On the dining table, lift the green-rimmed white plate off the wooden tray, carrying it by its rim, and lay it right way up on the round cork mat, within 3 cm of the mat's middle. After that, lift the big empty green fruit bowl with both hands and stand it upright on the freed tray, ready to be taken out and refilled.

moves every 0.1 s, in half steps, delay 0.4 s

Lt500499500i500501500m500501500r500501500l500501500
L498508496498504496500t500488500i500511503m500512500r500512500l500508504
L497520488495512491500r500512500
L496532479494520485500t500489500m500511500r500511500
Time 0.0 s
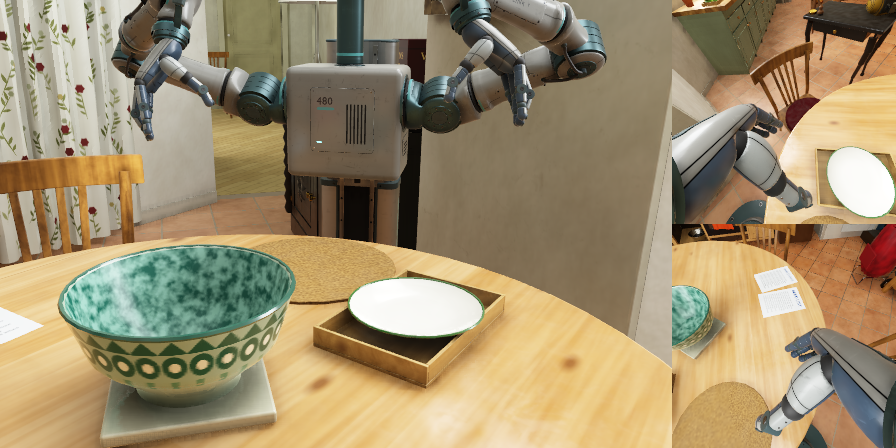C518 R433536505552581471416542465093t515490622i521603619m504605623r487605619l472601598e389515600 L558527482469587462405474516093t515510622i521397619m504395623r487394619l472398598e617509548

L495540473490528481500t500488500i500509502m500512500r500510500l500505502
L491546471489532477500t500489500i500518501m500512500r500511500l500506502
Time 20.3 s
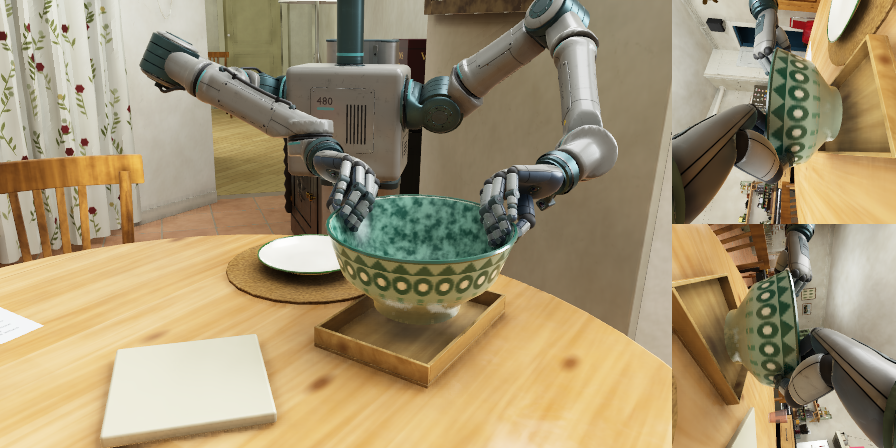C518 R505569456483562424580464452000t517543618i520556621m505559622r487562619l472559608e422515544 L556567441472561426593537495000t515460620i521446620m503447623r487446619l473445607e603496542

R498504500 L500506500e507510495
R496516498 L496516498500500500500e507516491
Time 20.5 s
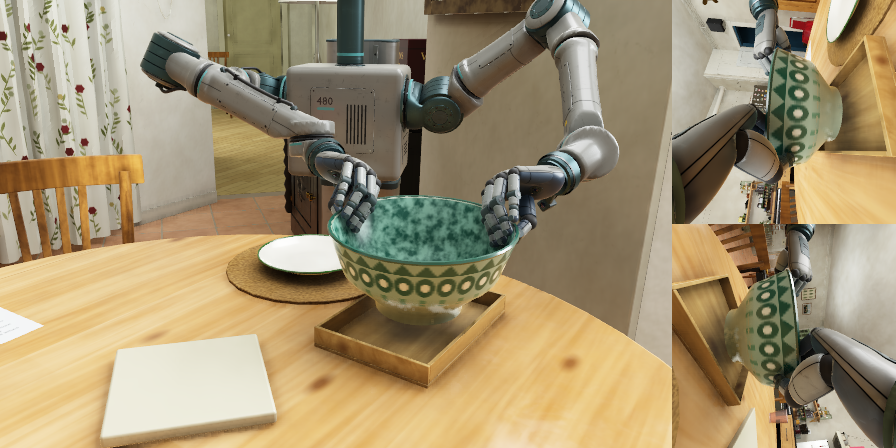C518 R505569456483562424580464452000t517543618i521556621m505559622r487562619l472559608e422515543 L556567441472561426593537495000t515460620i521446620m503447623r487446619l473445607e603496542

R496524498 L494522497e507518489
R496524500 L496524500
R498520502 L498522504r501505498
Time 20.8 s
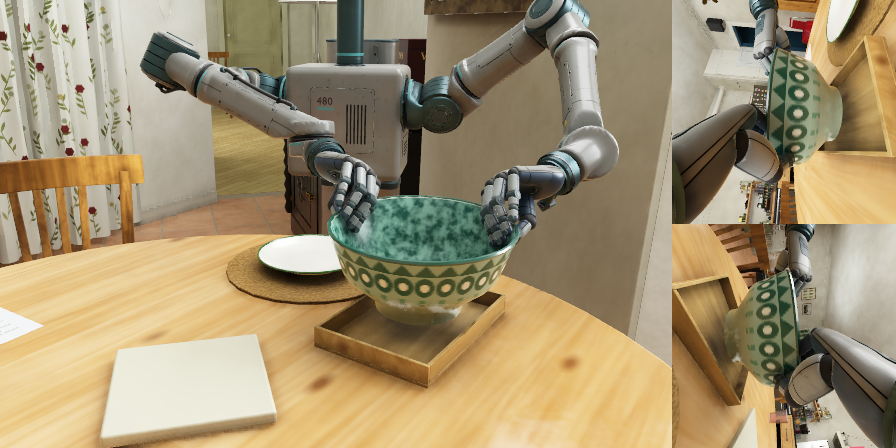C518 R505569456483562424580464452000t517543618i521556621m505559622r487562619l472559608e422515543 L556567441472561426593537495000t515460620i521446620m504447623r487447619l473445607e603496541

R500518504 L500518504
R500514504 L500512502
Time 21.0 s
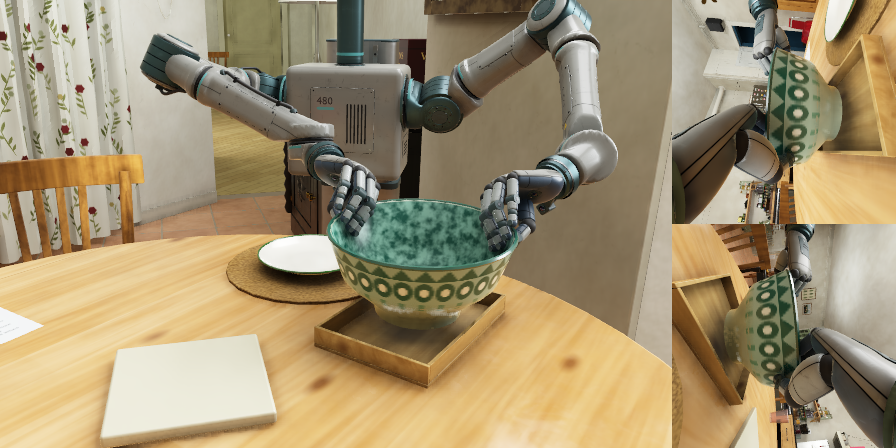C518 R505571455483562424580464452000t517542618i520556621m505559622r487562619l472559608e422517543 L556570441472562426593536495000t515460620i521446620m504447623r487447619l473445607e604498540

R500508502 L500510502
L500506502
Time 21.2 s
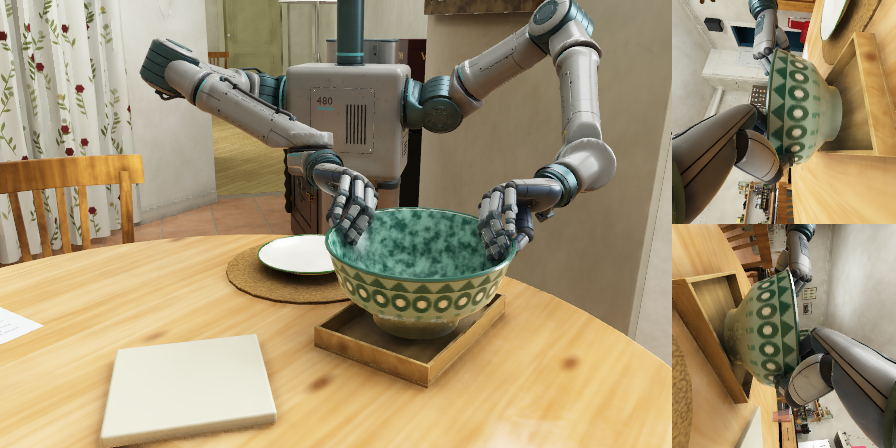C518 R504574455483562424580464452000t517542619i520556621m505559622r487562619l472559608e422519542 L555573441472562426593536495000t516460620i521446620m504448623r487447619l473445607e605500539

hold
Rm499487494r501496499
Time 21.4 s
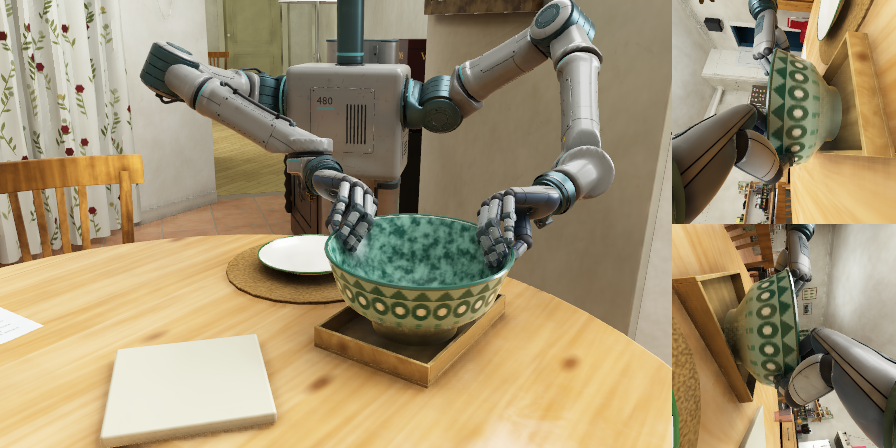C518 R504577455483562424580464452000t517542618i520556621m505559622r487562619l472559608e422520542 L555575441472561426593536495000t515460620i521446620m504448623r487447619l473445607e605501538

hold
R500502498502500500500t503524486i500489496m500490495r501497499 L500504498t502473486i499511496m501515491r501503499
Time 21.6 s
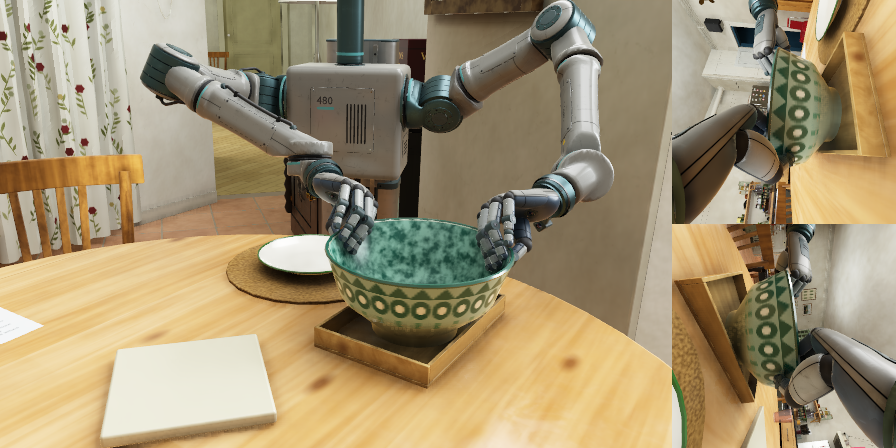C518 R504577455483562423580463453000t517542618i520556621m505559622r487562619l472559608e422520541 L555576441472561426593536495000t515460620i521446620m504448623r487447619l473445607e605502538

R500500500t501509496i500496499m501496498r500499500 L500500500t500490496i500504498m500505497r500501500
R500496502498500500500t500499500i500501500m501501500r499501500l500501500 L502498500t500501500i500499500m500499500r500499500l500499500
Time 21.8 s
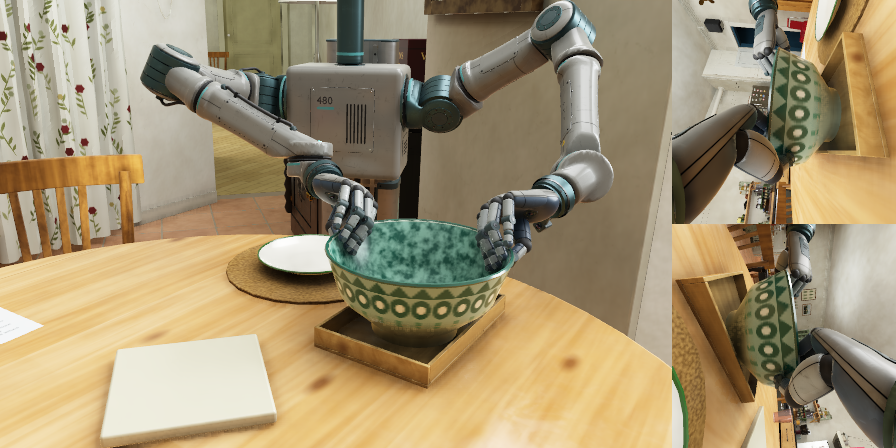C518 R504577455483562423580463453000t517542618i520556621m505559622r487562619l472559608e422520541 L555576441472561426593536495000t515460620i521446620m504448623r487447619l473445607e605502538

R500496502t500497500i500503500m501503500r499503500l500504500 L502496500500500500500t500503500i501497500m500497500r500497500l500497500
R498494504t500496500i500505500m501505500r500505500l500506500 L504494502t500505500i500495501m500495500r500495500l500495501
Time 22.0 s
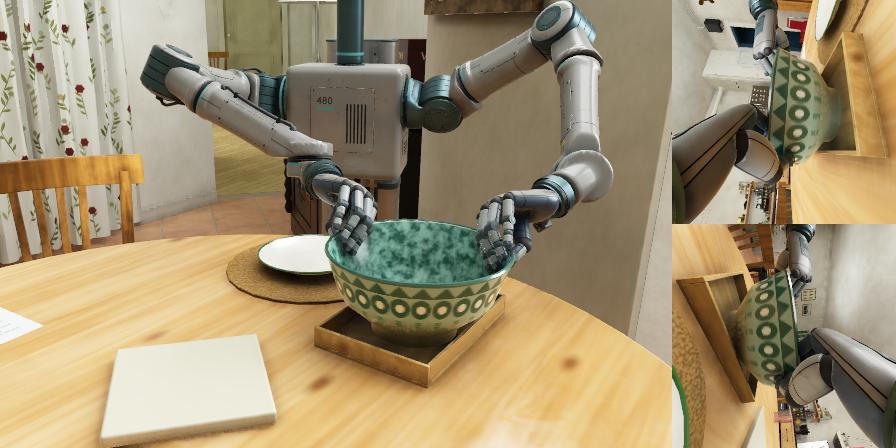C518 R504577455483562423580464453000t516542618i520556621m503559622r488562619l472559608e422520541 L555576441472561426593536495000t515460620i521446621m504448623r487447619l473445607e605502538

R497490506t499478502i500521502m501518501r500515500l499517500 L505490505t500518500i500478502m500481500r499484500l500483501
R497484508t499466503i500532501m500526501r500522501l499524498 L505486507t500529501i500467501m501472500r500473500l499473498
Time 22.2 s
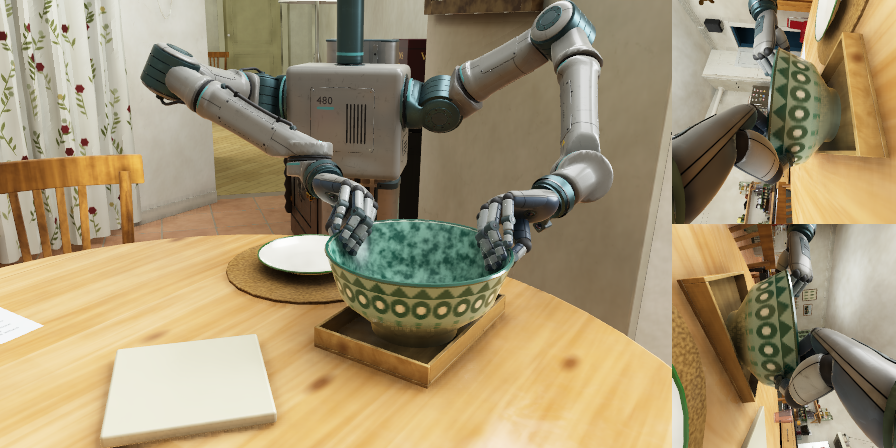C518 R504577455483562423580464453002t517542619i521557621m504559622r488562619l472559608e422520542 L555576441472561426593536495000t515461621i520445621m504447623r487446619l473445607e605501539

R494470515t499463503i500537498m500533501r500531501l500530493e486484514 L511470509t500536501i500462497m501468500r500463500l499465493
R491456525t499470501i500525496m499527500r500527500e481474522 L520454516t500531500i500474496m500467499r501465500l499471491
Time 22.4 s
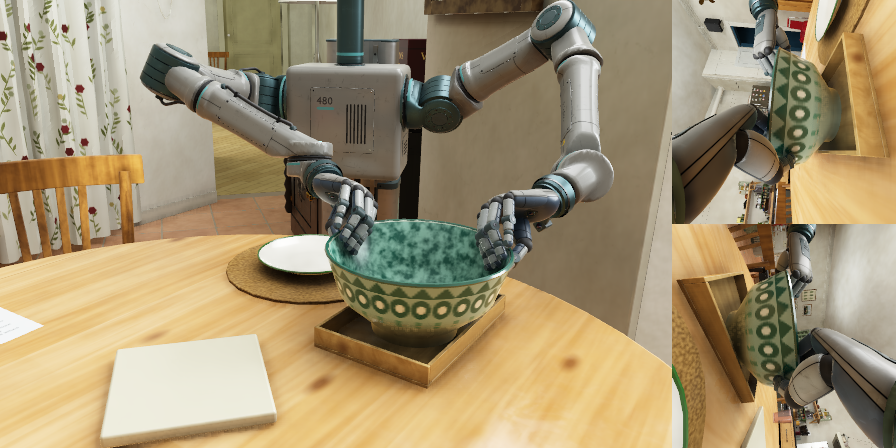C518 R504577455483561423580464453005t517540619i521559621m504561622r487564619l472561608e422520542 L555575441472561426593536495004t515463621i521443621m504445623r488444619l473444607e605501539

R486440537t499481499m499517499l501512495e476458533 L531436524t500520499i500486497l500483493e485454539
R480430546i500505498l500508496e471452543 L541428529l500492496e464438536
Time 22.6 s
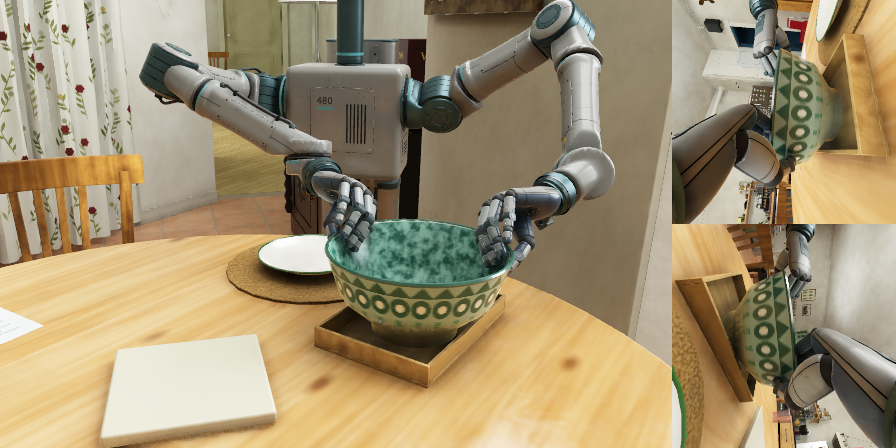C518 R504575456483561423580463453028t516528621i521571623m505572623r487573620l471572608e421518543 L556574442472561426593536495026t515472621i521430623m504434623r487435619l473434608e605500540

R472434549r501503499e466456552 L549430526e450440528
R466444546m500501500e463464554 L554440522t500501500m500499500e451452520
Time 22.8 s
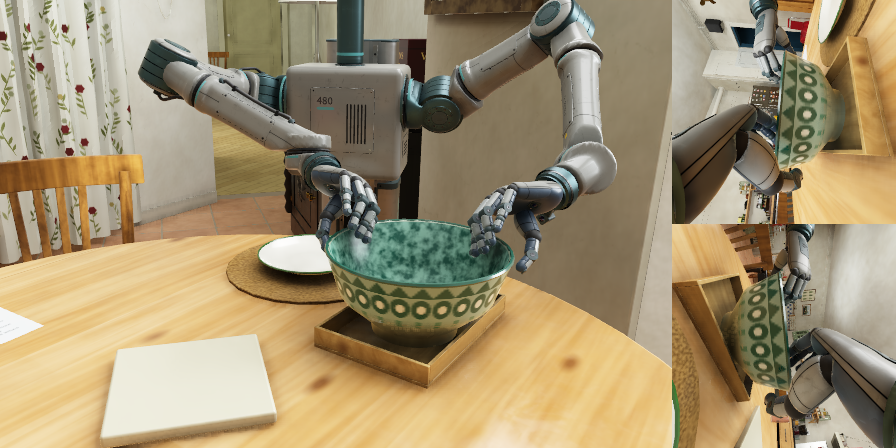C518 R503572458483561423580463453075t516504623i521595621m505593624r487593621l471591604e419516545 L558570443472561426593536495072t515496623i521406621m505413624r487410620l472411604e605497543

R469458539r500501500e468476549 L548456516e461466509
R477474527e476486533 L535472510e472480501
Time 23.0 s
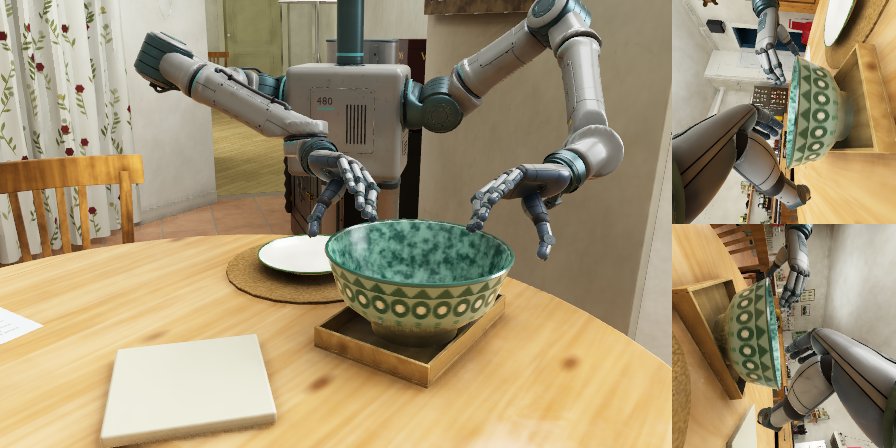C518 R502564462483561423580463453093t515492622i521602620m504603623r487604620l472597601e416511550 L562563446472561426593536495093t515508622i521398619m504397623r488395620l472400600e602490548

R486488512 L518488504e484490498
Le494498499
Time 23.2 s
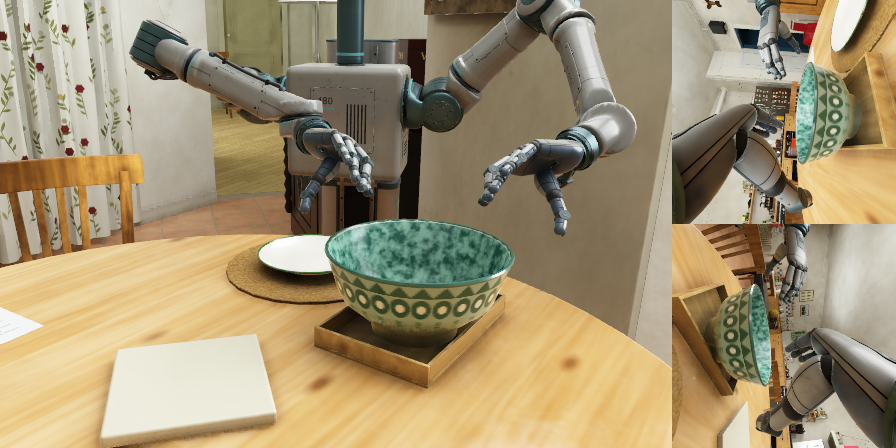C518 R498557468483561423580463453093t515490622i521603619m504604623r487605619l471601599e412507556 L567556449472561426593536495093t515510622i521397619m504395623r488394619l472399599e596485550

L502502498
hold
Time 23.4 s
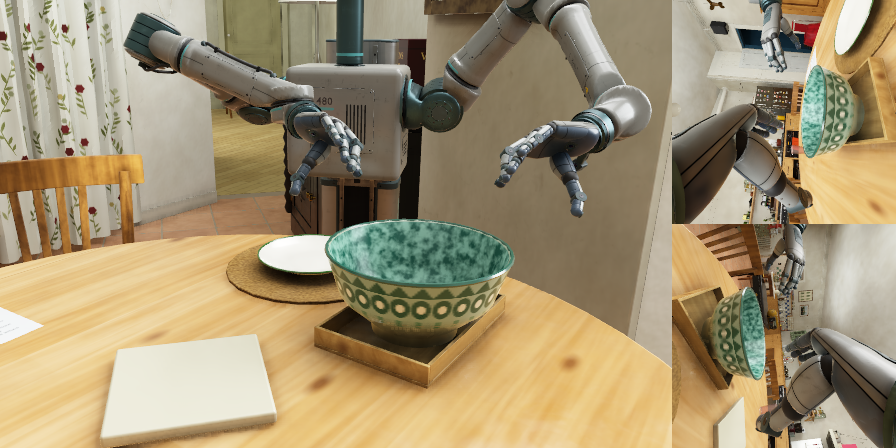C518 R495553472483561423580463453093t515490622i521604619m504605623r488606619l471601598e409505560 L572552451472561426593536495093t515510622i521397619m504395623r488394619l472398598e593482550

L500500500
hold
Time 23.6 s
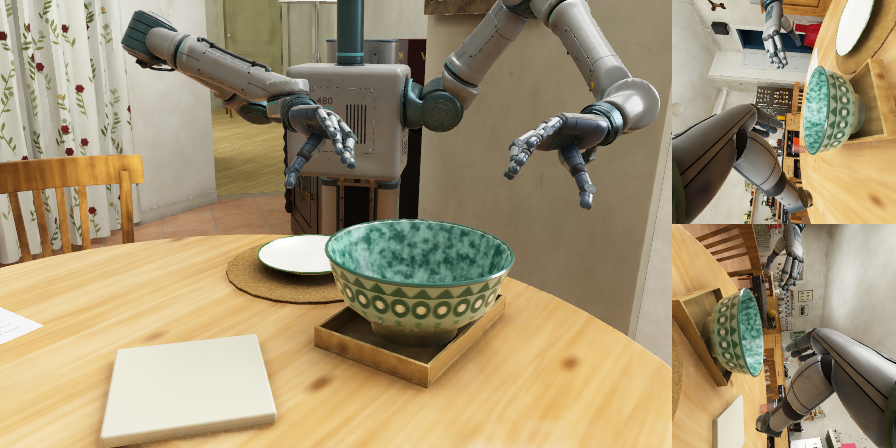C518 R494552473483561423580463453093t515490622i521604619m504605623r487606620l471601598e409505560 L573551451472561426593536495093t515510622i521397619m504395623r488394619l472398598e593482550

hold
hold
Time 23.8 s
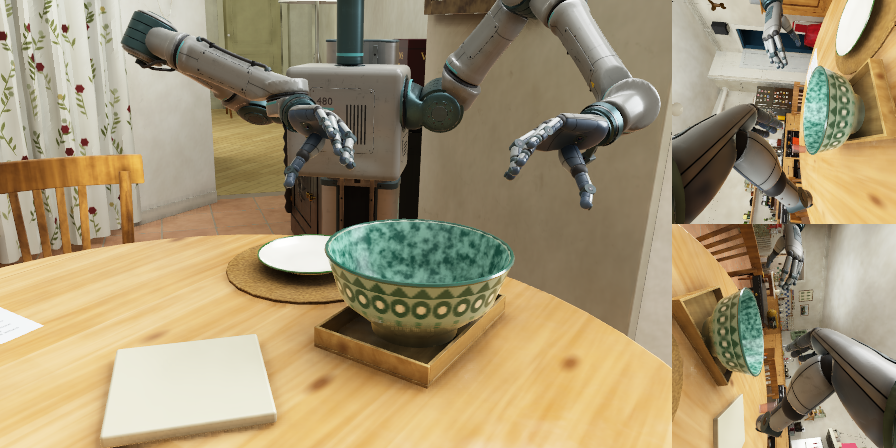C518 R494552473483561423580463453093t515490622i521604619m504605623r487606620l471601598e409505560 L574551451472561426593536495093t515510622i521397619m504395623r488394619l472398598e593482550

hold
hold
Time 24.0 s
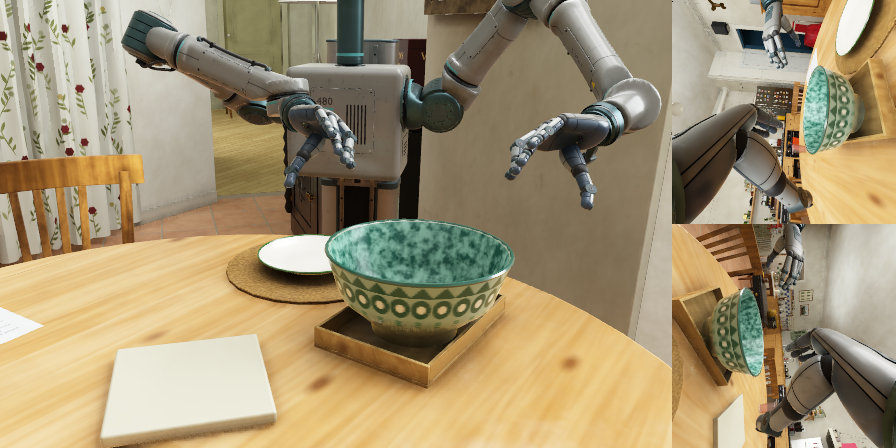C518 R494552473483561423580463453093t515490622i521604619m504605623r487606620l471601598e409505560 L573551451472561426593536495093t515510622i521397619m504395623r488394619l472398598e593482550

hold
hold
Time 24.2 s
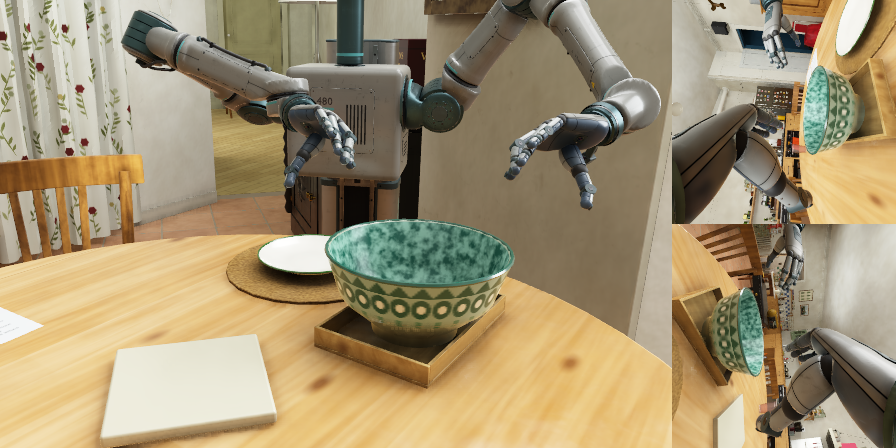C518 R494552473483561423580463453093t515490622i521604619m504605623r487606620l471601598e409505560 L573551451472561426593536495093t515510622i521397619m504395623r488394619l472398598e593482550

hold
hold
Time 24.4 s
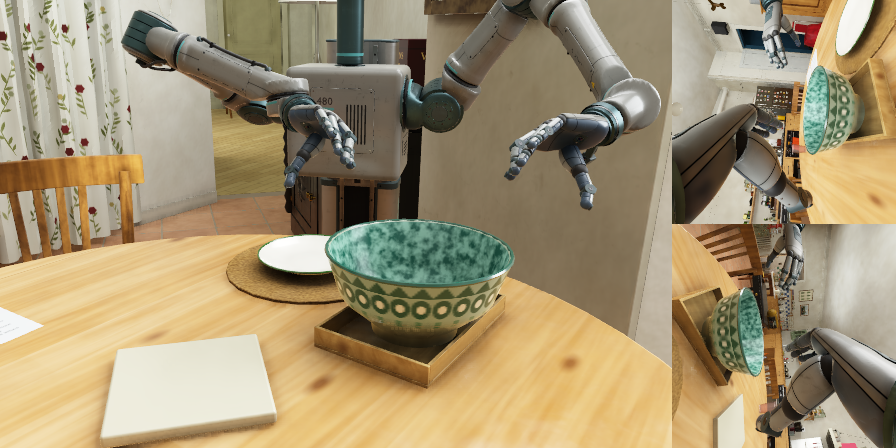C518 R494552473483561423580463453093t515490622i521604619m504605623r487606620l471601598e409505560 L573551451472561426593536495093t515510622i521397619m504395623r488394619l472398598e593482550

hold
hold
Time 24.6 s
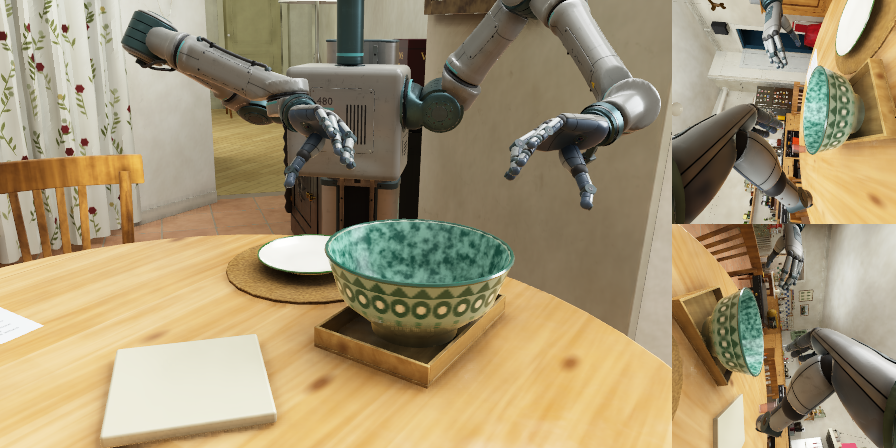C518 R494552473483561423580463453093t515490622i521604619m504605623r487606620l471601598e409505560 L573551451472561426593536495093t515510622i521397619m504395623r488394619l472398598e593482550

done
